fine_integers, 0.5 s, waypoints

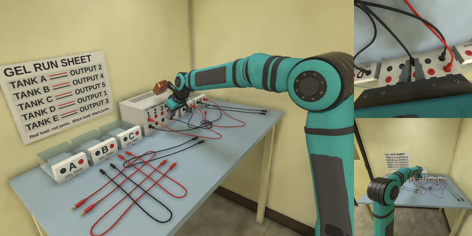R 796 -358 75, 51 -10 -85, 20 98 0, 11. Camera 259 506 505, 46 -80 -40, -88 -47 -7
79634,-35801,7479,2598,25807,-729,1060

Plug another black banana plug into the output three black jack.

80791,-36106,5511,2670,25836,-723,0
